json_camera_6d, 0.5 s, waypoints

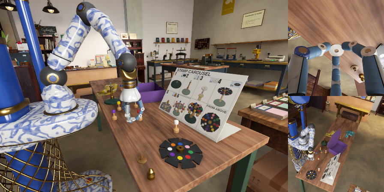R -55 103 612, 5 95 31, 72 18 -67, 25, tips 0 -21 146, 19 11 146, -17 10 146. Base. Camera 1191, -4 -95 -32
{"arm": {"position": [-0.055, 0.103, 0.612], "rotation": [0.697, -0.253, 0.671, 0.716, 0.185, -0.673], "gripper": 0.025, "thumb": [0.000, -0.021, 0.146], "index": [0.019, 0.011, 0.146], "middle": [-0.017, 0.010, 0.146]}, "base": [0.000, 0.000, 0.000]}

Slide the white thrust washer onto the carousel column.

{"arm": {"position": [-0.097, 0.033, 0.736], "rotation": [0.696, -0.252, 0.672, 0.717, 0.193, -0.670], "gripper": 0.011, "thumb": [0.000, -0.013, 0.143], "index": [0.009, 0.005, 0.142], "middle": [-0.007, 0.005, 0.141]}, "base": [0.000, 0.000, 0.000]}
